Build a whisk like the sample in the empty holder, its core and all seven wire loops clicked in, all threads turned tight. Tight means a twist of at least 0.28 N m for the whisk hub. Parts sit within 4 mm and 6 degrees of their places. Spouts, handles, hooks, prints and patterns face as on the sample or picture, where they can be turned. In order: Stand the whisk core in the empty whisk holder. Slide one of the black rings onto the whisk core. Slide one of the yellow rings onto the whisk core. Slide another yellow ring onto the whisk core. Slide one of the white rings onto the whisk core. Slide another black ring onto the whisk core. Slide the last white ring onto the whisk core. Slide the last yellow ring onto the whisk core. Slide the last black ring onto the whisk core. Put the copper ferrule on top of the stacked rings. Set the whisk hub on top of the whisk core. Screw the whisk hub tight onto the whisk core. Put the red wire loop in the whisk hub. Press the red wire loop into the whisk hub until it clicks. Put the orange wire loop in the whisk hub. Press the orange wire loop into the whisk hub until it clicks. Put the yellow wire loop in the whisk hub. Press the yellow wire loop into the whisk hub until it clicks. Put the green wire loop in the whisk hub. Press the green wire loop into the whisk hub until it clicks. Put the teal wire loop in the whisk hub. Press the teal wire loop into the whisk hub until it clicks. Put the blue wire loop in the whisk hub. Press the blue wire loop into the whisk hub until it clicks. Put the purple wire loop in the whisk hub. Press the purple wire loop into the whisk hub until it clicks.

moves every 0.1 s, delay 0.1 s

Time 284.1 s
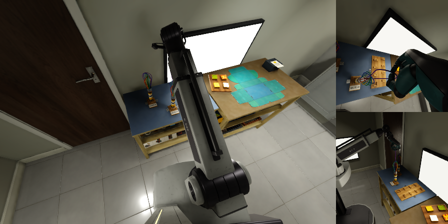C557 R511616407510599488529509595000t518539604i520552603m507534579r492530571l483531564e509574364

R501502501500501500500
R501500501
hold
hold
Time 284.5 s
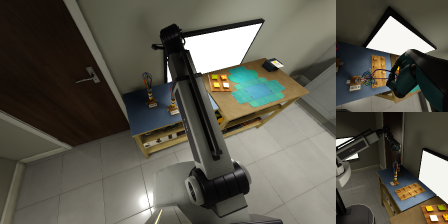C557 R511616407510599488529508595000t518539604i520552603m507534579r492530571l483531564e509574364

R501504501500501501500
R501508501
R501512501
R501516501
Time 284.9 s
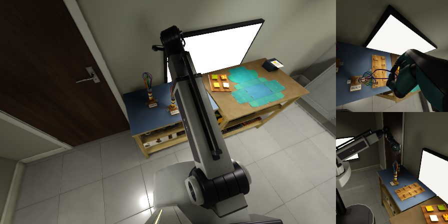C557 R511620407510599488530509595000t518539604i520552603m507534579r492530571l483531564e509577364

R501520501500499501500
R501522501
R501522501500498500500
R501522501
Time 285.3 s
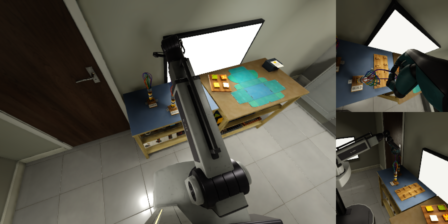C557 R511630407510599488528509596000t518539604i520552603m507534579r492530571l483531564e510584363

R501521501500498500500
R501522500
R501520501
R501518501
